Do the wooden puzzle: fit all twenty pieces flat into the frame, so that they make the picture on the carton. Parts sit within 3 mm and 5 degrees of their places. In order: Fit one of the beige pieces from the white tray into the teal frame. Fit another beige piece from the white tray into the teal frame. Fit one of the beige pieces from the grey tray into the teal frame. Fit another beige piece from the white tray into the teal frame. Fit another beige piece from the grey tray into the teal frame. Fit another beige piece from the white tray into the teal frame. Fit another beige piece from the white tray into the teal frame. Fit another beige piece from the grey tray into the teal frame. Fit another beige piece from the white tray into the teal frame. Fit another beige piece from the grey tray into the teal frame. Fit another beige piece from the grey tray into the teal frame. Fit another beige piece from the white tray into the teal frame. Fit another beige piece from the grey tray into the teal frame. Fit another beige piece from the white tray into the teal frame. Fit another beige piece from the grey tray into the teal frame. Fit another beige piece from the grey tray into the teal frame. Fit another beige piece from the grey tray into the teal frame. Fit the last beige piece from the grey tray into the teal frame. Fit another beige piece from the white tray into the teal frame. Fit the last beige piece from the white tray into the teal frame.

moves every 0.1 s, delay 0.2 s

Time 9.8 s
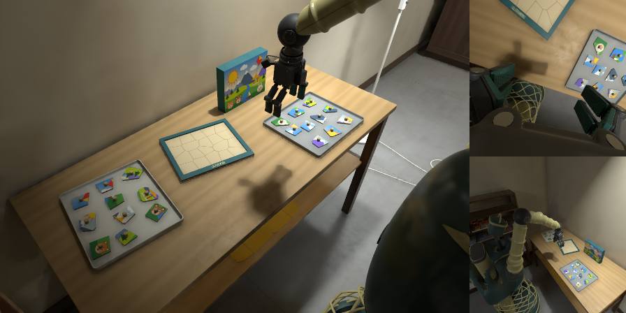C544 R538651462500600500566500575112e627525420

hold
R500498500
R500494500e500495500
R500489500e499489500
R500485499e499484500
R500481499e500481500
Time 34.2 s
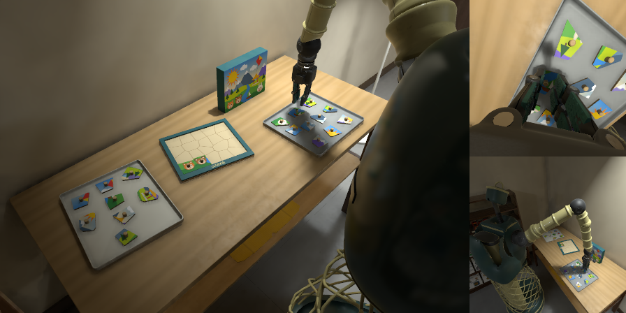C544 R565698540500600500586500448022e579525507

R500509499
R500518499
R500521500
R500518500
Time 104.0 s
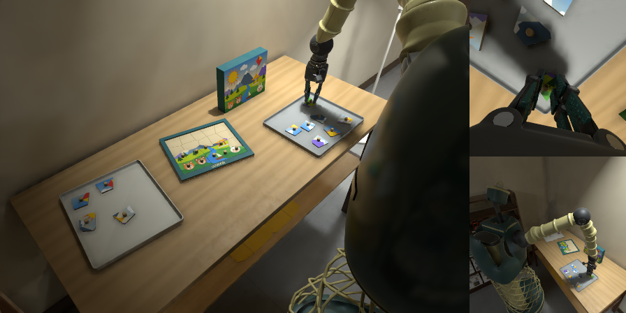C544 R580704549500600500406500535022e603533514

R501506500
R500504500
hold
hold
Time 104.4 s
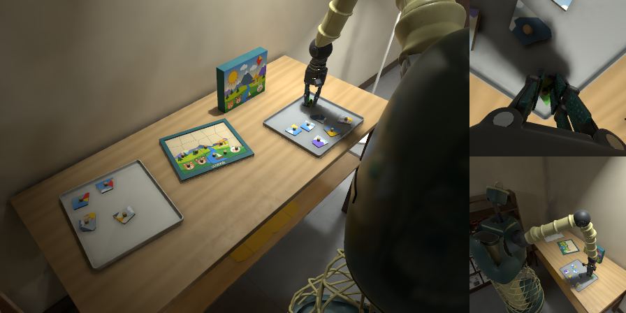C544 R580707550500600500406500535022e604536516

R500499500
hold
hold
hold
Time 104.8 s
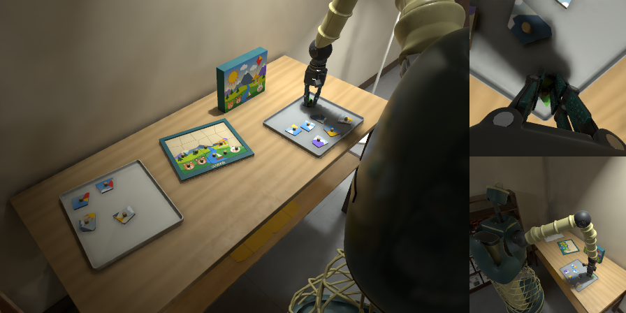C544 R580708550500600500406500535022e604536516

hold
R499497497
R499497497
hold
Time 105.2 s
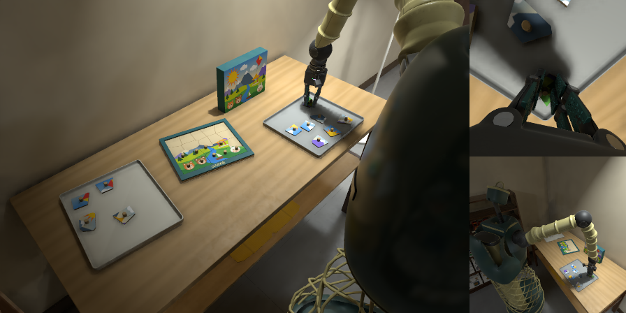C544 R580707551500600500406500535022e603535515

hold
hold
hold
hold
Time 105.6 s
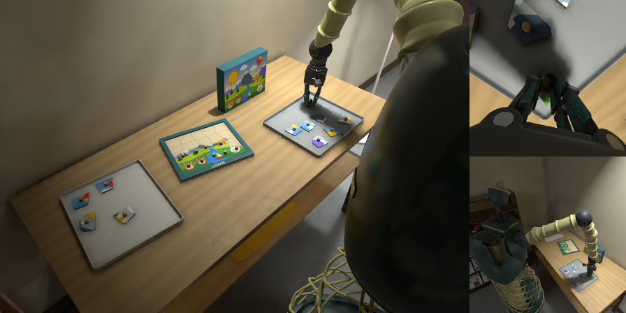C544 R580707550500600500406500535022e602534515

hold
hold
hold
hold
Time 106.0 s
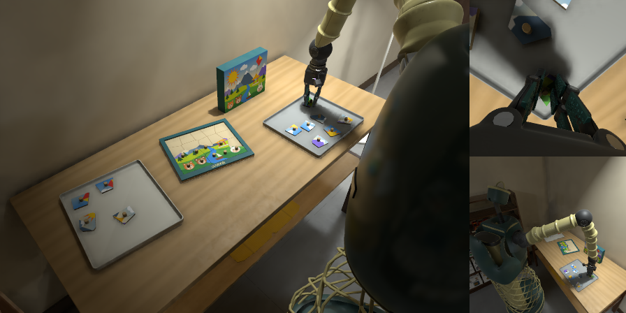C544 R580707550500600500406500535022e602534515

R500500500500500500478
hold
hold
hold
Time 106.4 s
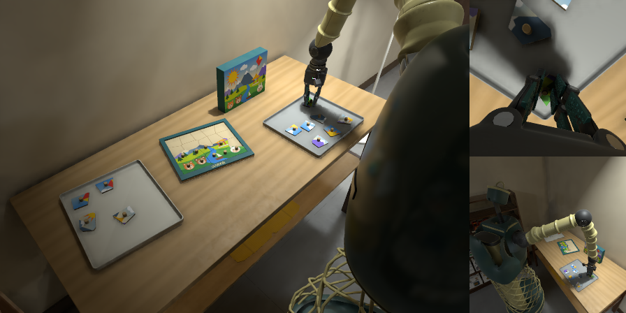C544 R580706550500600500406500535013e602534515

R499495499
R497482497
R490475492501504500500
R478480484500512500500
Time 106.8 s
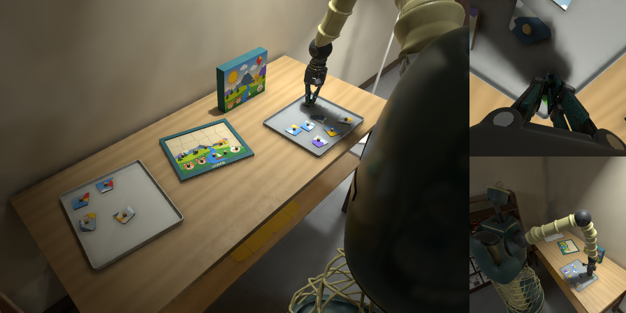C544 R579705550500600500406500535011e603532513

R465487475500521499500
R456490468500529499500
R451490463500534500500
R449491461500536501500
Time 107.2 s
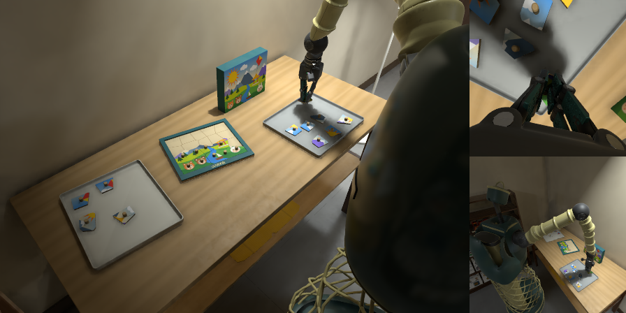C544 R568697543500600500417500556011e584523507

R449493462500536501500
R449495464500535501500
R449498465499535501500
R450501466499535501500
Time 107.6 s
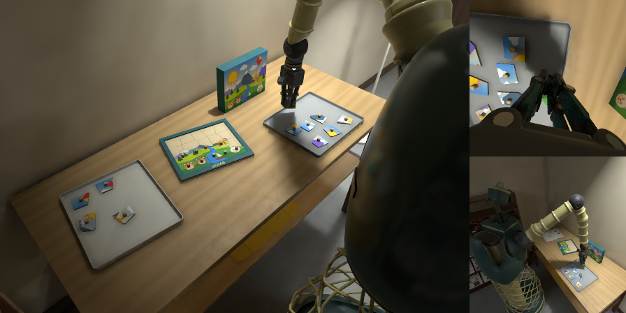C544 R547694526500600501457499590011e558518496

R451503468499536501500
R451505470499536501500
R451506469499535501500e450505466
R450505465500534500500e450507462
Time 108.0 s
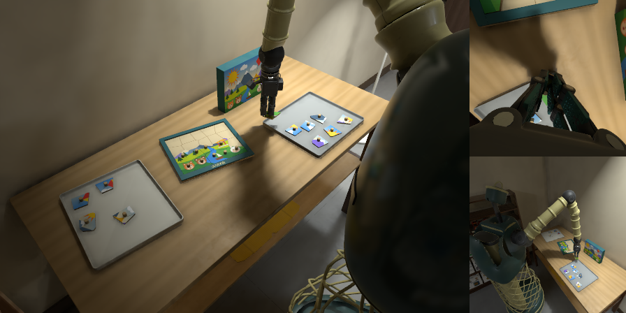C544 R527693512500600501503499600011e541519487

R453505465500533500500e456508463
R459505470500530501500
R468506478500524501500
R477507485500517501500
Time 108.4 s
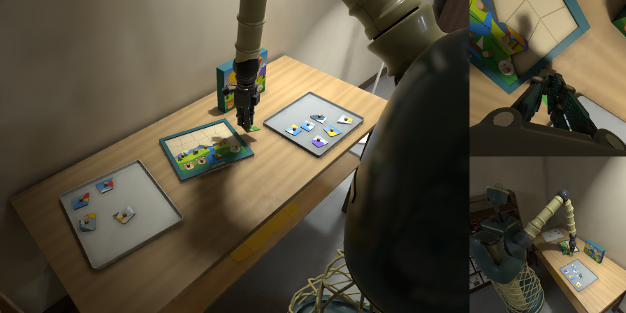C544 R504696496501600500558499582011e516523466

R486505490500510501500
R492502494500505501500
R497500498500502500500
R499500500
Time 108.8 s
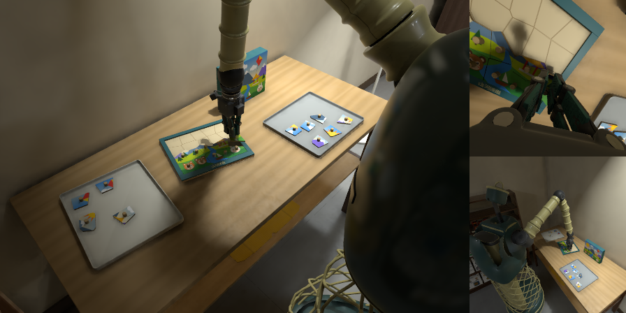C544 R495699489500600500575500567011e509526461

hold
hold
hold
hold
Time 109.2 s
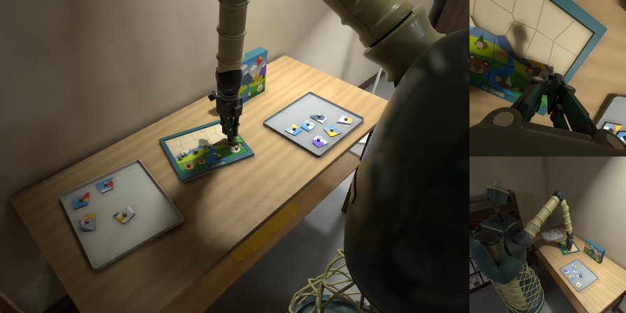C544 R494699489500600500575500566011e509526460

hold
R501501501
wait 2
R500500500
hold
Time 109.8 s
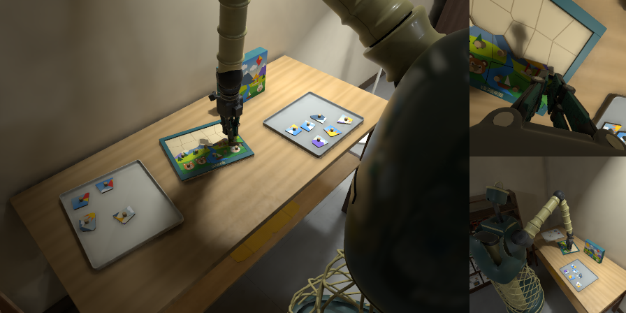C544 R495699490500600500575500566011e509526460

hold
R500505500
R500510500
R500511500
R500507500
R501504500
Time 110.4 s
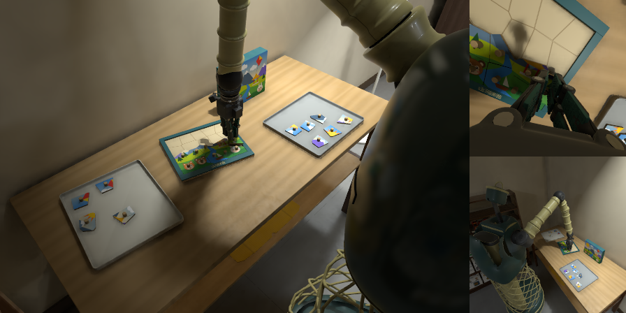C544 R495702490500600500575500566011e508529462

R501503499
R500504499
R499504500
hold
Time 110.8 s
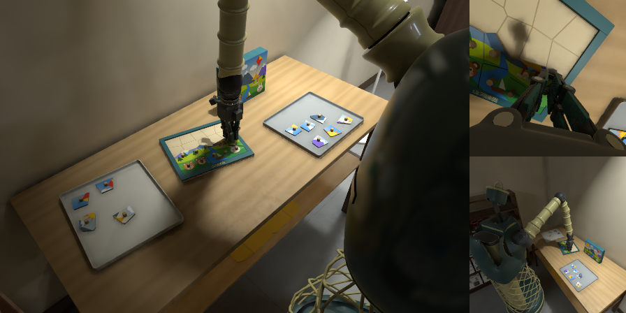C544 R495705490500600500575500566011e508531464

hold
R500501500
hold
R500500500
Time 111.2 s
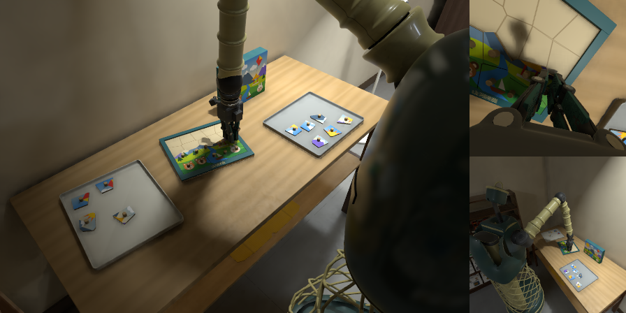C544 R495705490500600500575500566011e508531464

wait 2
R499500499500500500515
R499500499500500500511
R500500500
hold
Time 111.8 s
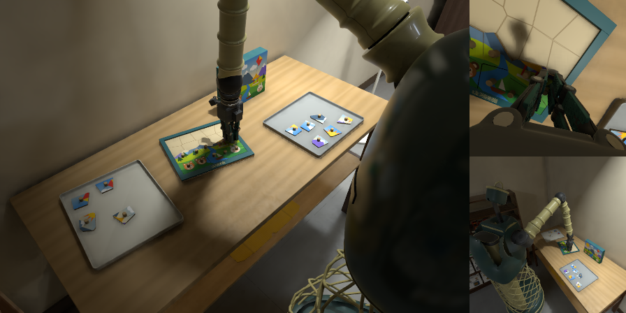C544 R495705490500600500575500566021e508531464

R502494500
R504485501
R513481503
R527485507500499500500
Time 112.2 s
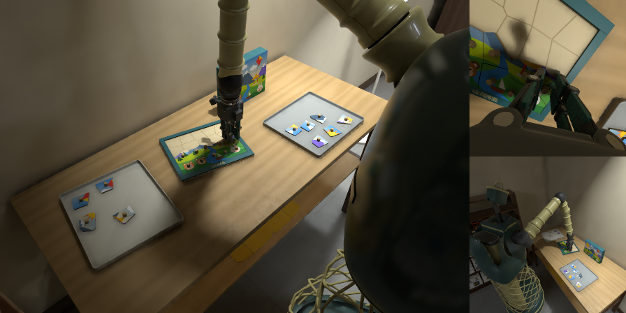C544 R495702490500600500575500566022e509528463

R542490513500497500500
R552492517500496500500
R558493518500496500500
R559493517500497500500
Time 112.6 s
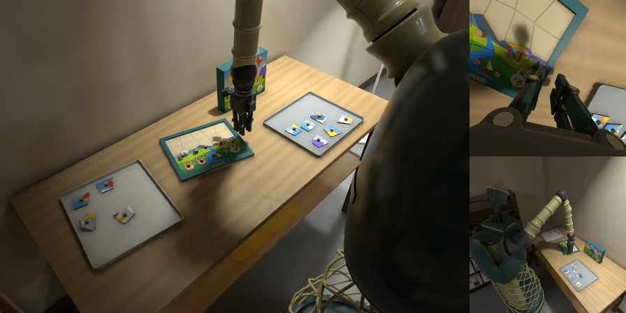C544 R512697495500600500573500569022e523522473

R559494517500496499500
R559496518500496499500
R559498517500496499500
R559499518501496499500
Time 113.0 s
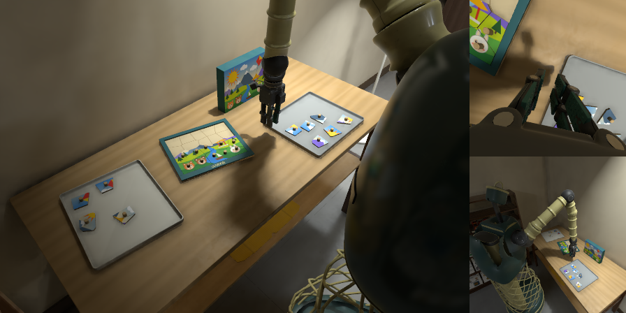C544 R538695503499600499569501573022e545518488

R559500518501496499500
R559501518500496500500
R560502518500496499500
R560503518501497499500
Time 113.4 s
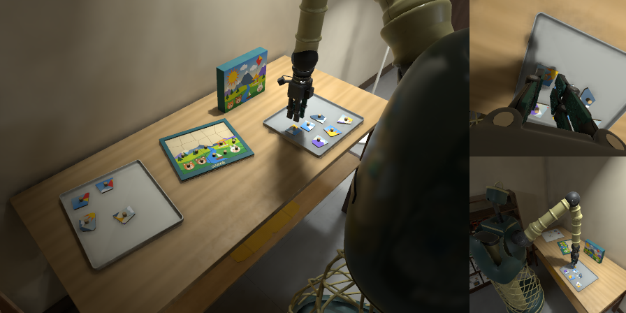C544 R563695511499600499564501577022e568518499

R558504518501497499500
R559505518501496499500
R556506518501496499500
R548507515500497499500
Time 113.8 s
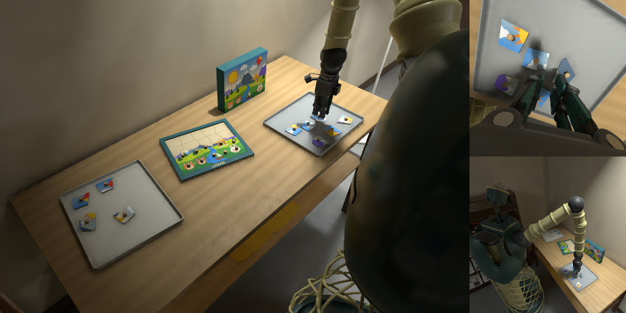C544 R589697519499600500559501581022e591520506

R537506512500498499500
R526505508501498499500
R516503505
R508501502
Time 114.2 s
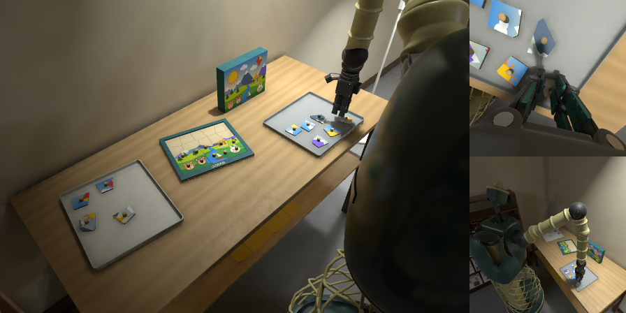C544 R606700525499600500556501583022e606523508

R503500501
hold
hold
hold
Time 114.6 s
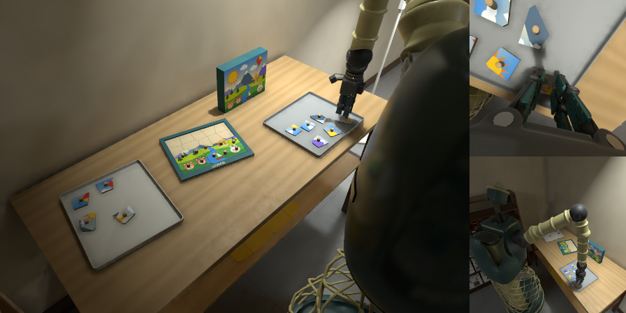C544 R608701526500600500556500583022e607524509

hold
hold
R499500499
hold
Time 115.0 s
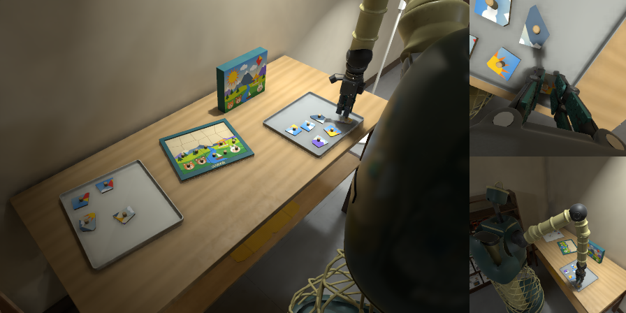C544 R608701525500600500556500583022e607524509

hold
hold
hold
R500504499
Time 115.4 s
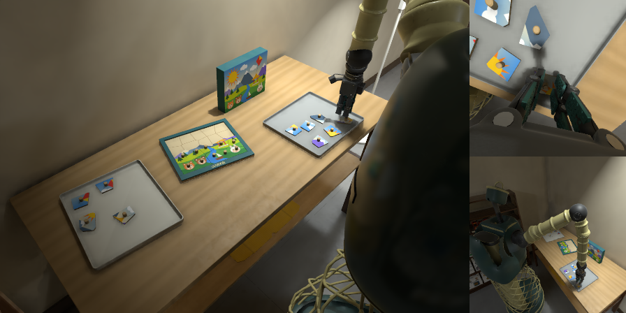C544 R608701525500600500556500583022e607524509

R500509498
R500512499
R501512500
R501508500
R500503500500500500500
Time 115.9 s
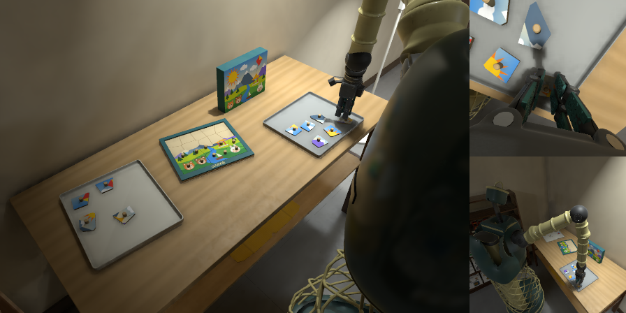C544 R608705525500600500556500583022e607529512

hold
hold
R499499498
hold
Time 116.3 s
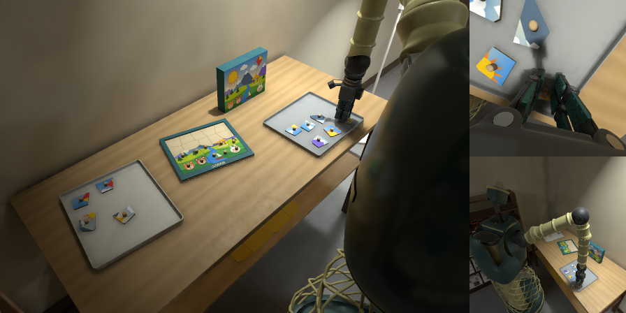C544 R608707526500600500556500583022e607529512

hold
hold
R500499499500500500478
hold
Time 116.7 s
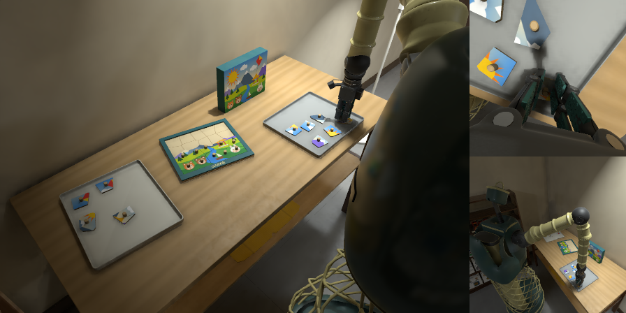C544 R608707525500600500556500583022e607529512

hold
hold
R499493500
R496480499
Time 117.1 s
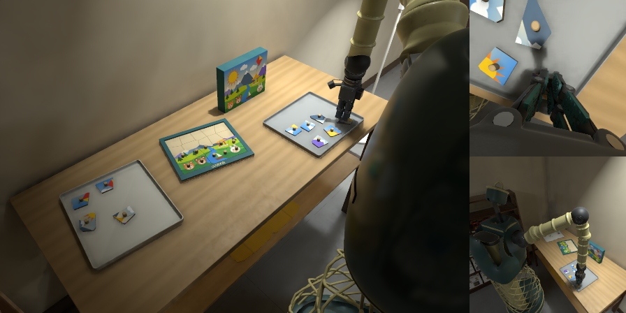C544 R608707525500600500556500583010e607529512

R486475495500498500500
R472482489500496500500
R458490485500493500500
R447492482500491500500
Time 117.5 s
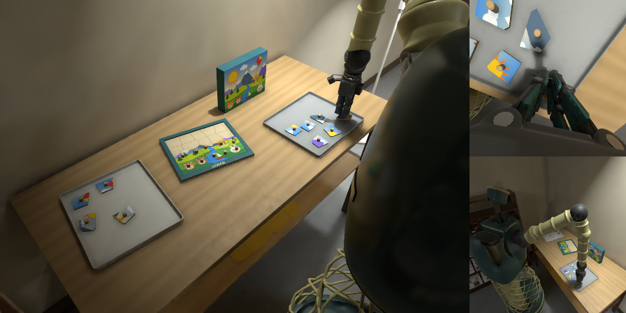C544 R604700524500600500554500584010e601521507

R442492481500489500500
R441493480500489500500
R440494481500489501500
R440496482500489501500
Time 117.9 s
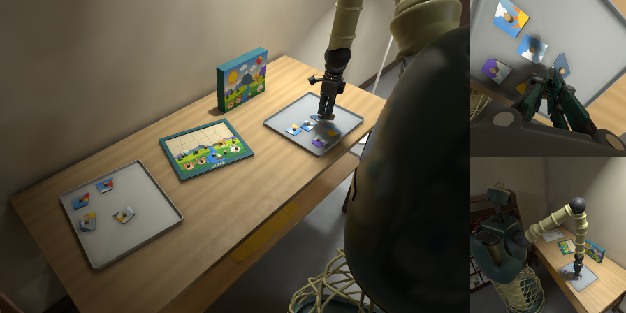C544 R581697517501600500542500591010e578518502

R441497484499489501500
R442498485499489501500
R442499485499489501500
R441498484500489501500
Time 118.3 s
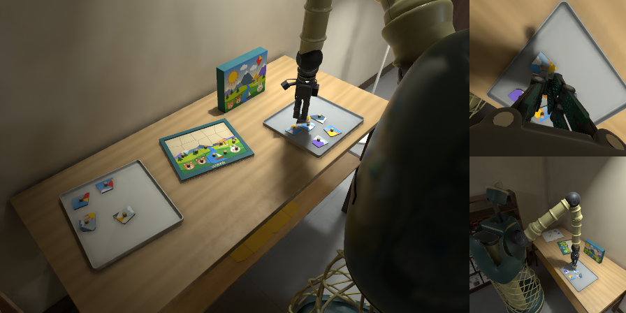C544 R555695508501600500526499597010e556518494

R439497482500488501500e456500474
R441497481500489501500
R440498482500489501500
R441500483499489500500
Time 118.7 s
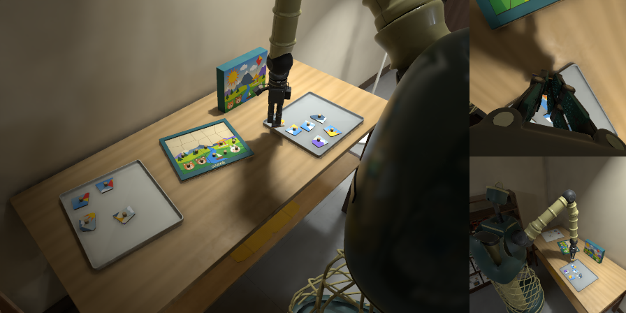C544 R529694501501600500509500600010e536518482

R441501484499489500500
R441501483500489501500
R440501482500489501500
R441501482500489501500
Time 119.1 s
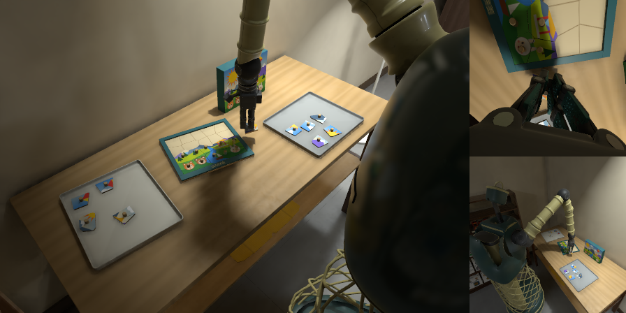C544 R504694493501600500492500600010e520521469

R441503483500489501500
R441504483500489501500
R441504483500489501500
R441504482500489501500
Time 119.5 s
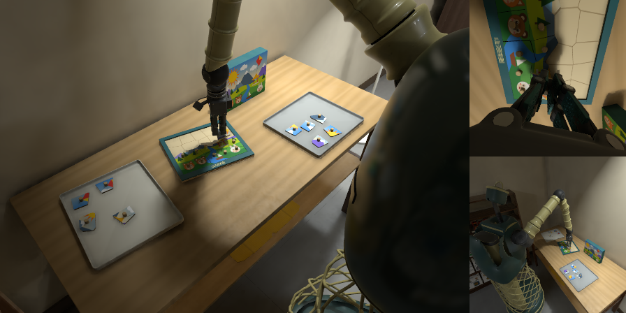C544 R478696485501600500476500597010e507526458

R445505484500489501500
R452506486500490501500
R463505489500493501500e485515487
R475504492500495501500
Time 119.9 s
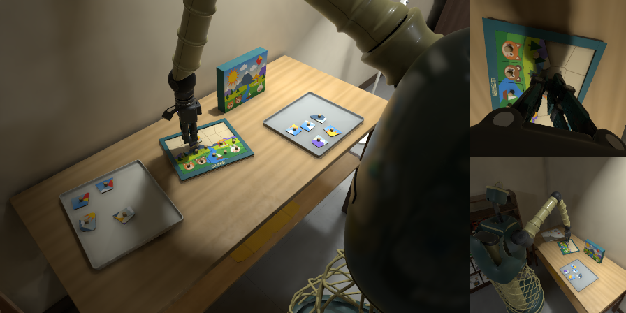C544 R453698478501600500460500592010e498534450

R484503495500497501500
R492501498
R497500499
hold
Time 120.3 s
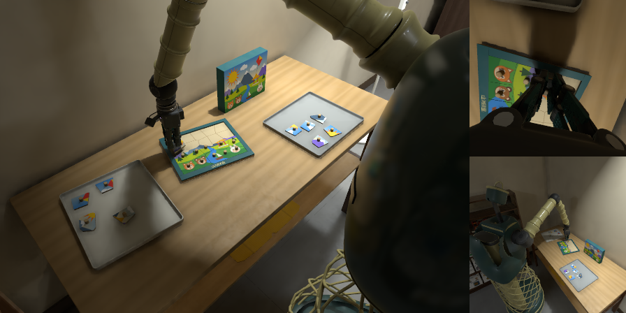C544 R443700475500600500454500589010e495537447

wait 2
R500500500
hold
R500500500
R501500501
hold
